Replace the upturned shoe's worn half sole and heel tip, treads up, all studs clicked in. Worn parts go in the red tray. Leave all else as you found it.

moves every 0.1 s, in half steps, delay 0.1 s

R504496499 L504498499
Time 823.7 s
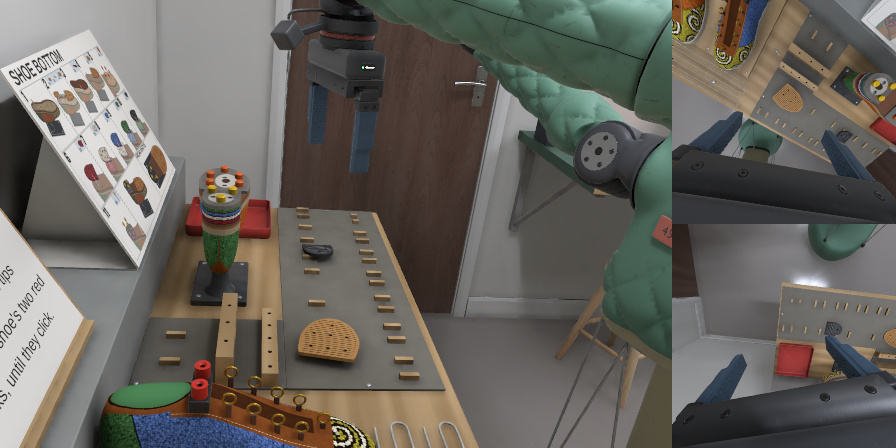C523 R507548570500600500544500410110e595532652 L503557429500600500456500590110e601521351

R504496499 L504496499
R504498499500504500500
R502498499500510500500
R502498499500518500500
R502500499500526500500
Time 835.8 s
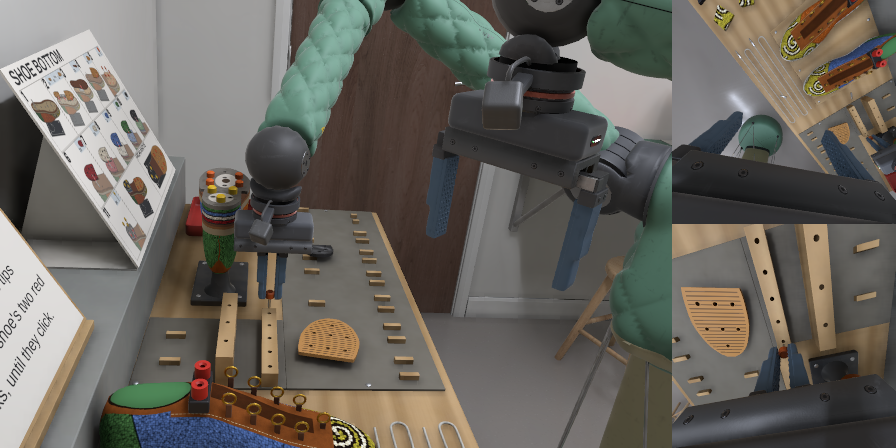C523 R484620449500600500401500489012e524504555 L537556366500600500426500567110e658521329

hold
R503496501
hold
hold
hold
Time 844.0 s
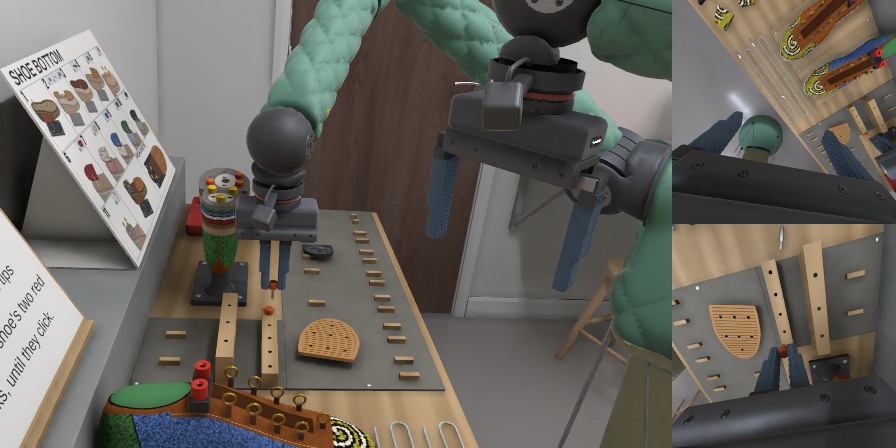C523 R485615441501600501401501488012e525499546 L537557366500600500426500568110e658521329

R502530499
hold
R503498501
hold
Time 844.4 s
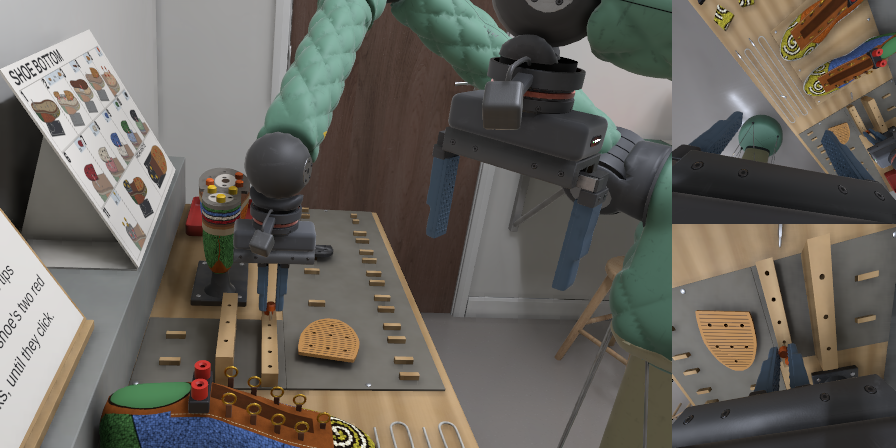C523 R485620441500600500401500488012e524500545 L538556366500600500426500567110e658520329

hold
R502500499
R503504501
R503508501
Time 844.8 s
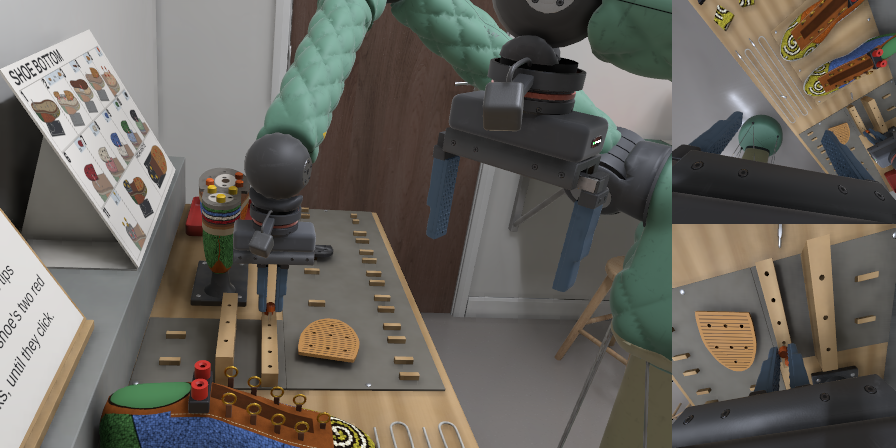C523 R485621441500600500401500488012e524501544 L538557366500600500426500567110e658521329

R503508501
R503508501
R503508501
R502506499
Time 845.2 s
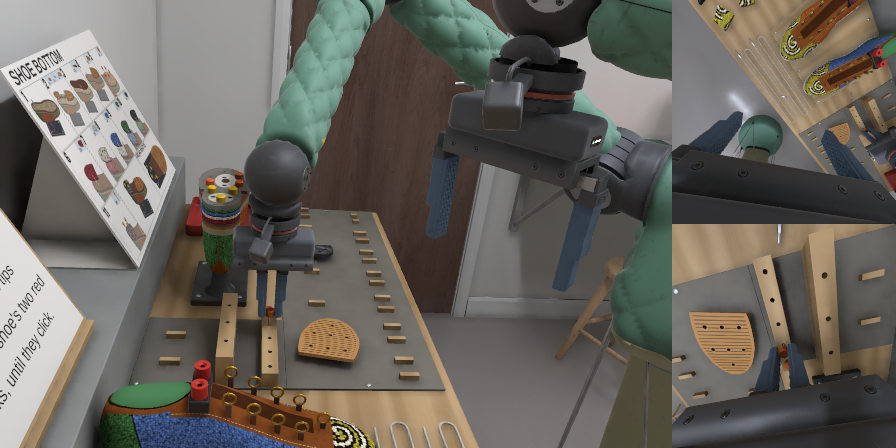C523 R485623441500600500401500488012e523502544 L538556366500600500426500567110e658521329

hold
hold
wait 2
R504508501
R504518501500502500512
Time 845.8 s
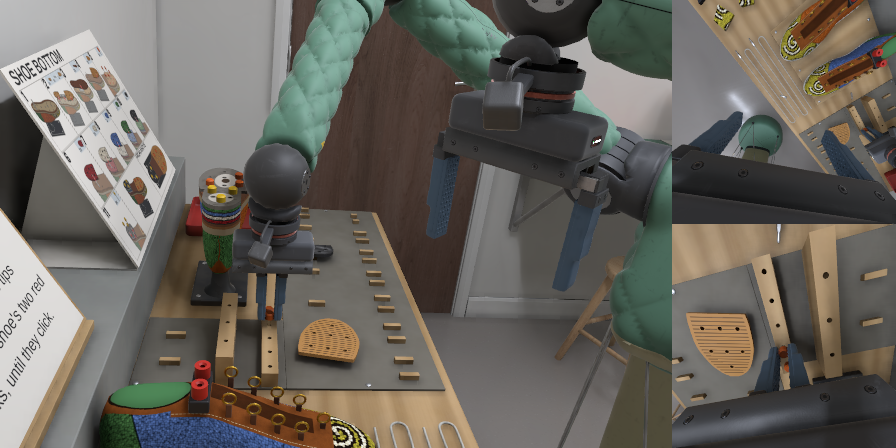C523 R485624441500600500401500488012e522502543 L538556366500600500426500567110e658520329

R503514501
hold
hold
hold
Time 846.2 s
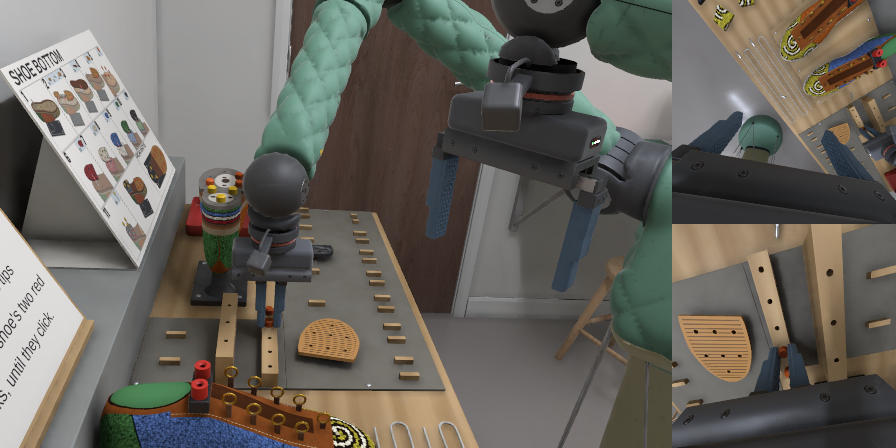C523 R485627441501600500401501489024e522503542 L538557366500600500426500567110e658521329

hold
R503494501
R503476501
R503452503
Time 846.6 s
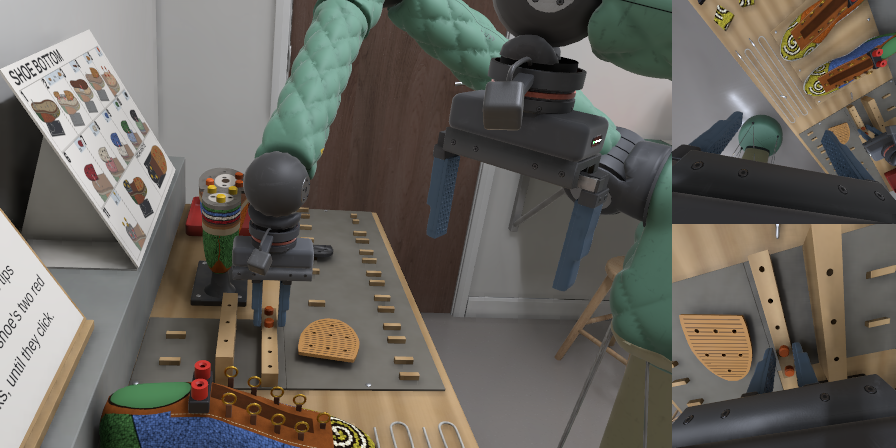C523 R485625441501600500401501489024e522502543 L538557366500600500426500567110e658521329

R509424516
R513406534
R513402555
R512412572
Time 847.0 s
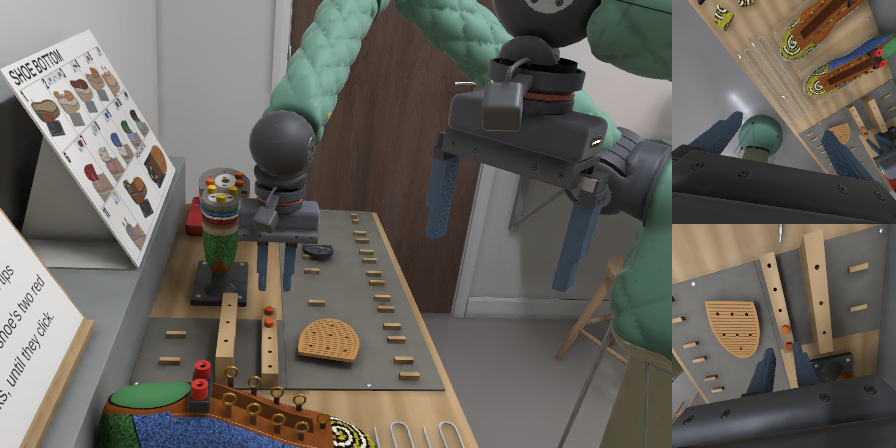C523 R487609447500600500401500489024e529498555 L538556366500600500426500568110e658520329

R507422584e535498579
R499432590
R490442595
R483448600
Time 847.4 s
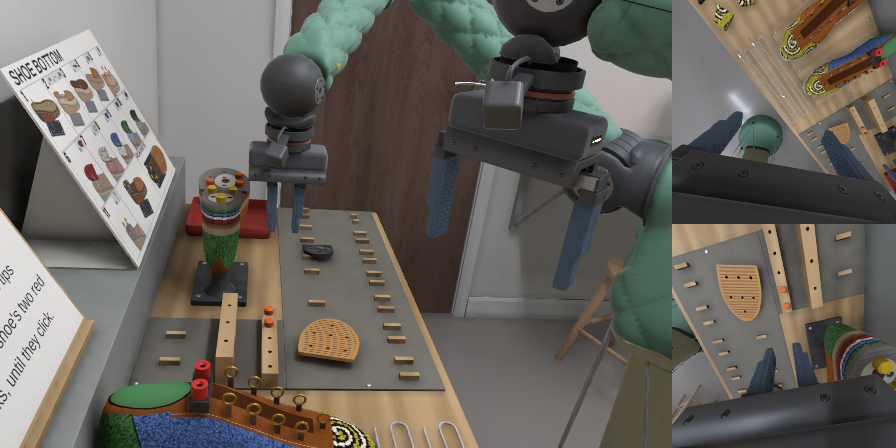C523 R486594466500600499401500489024e538499575 L538556366500600500426500567110e658521329

R473456603
R465462601e525524559
R456470600e521522548
R447476598e516522539
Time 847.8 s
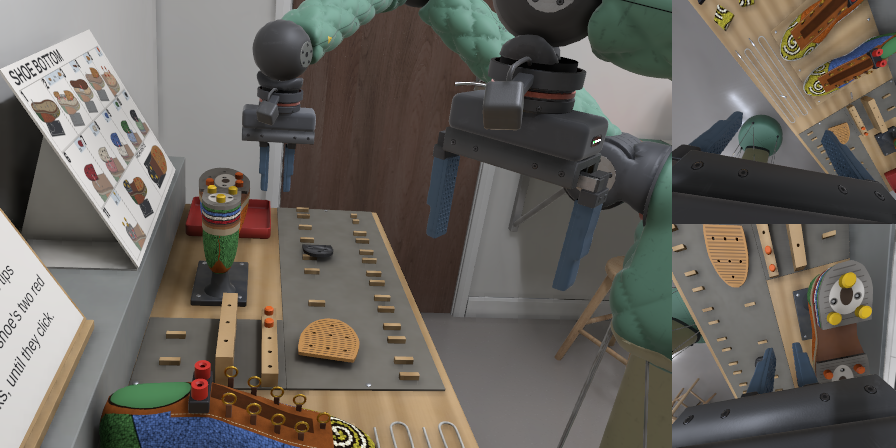C523 R479587486500600499401500489024e546504591 L538556366500600500426500567110e658521329

R437488595e505526530
R435500587e496528520
R444514568e486528509
R458526547e480526502
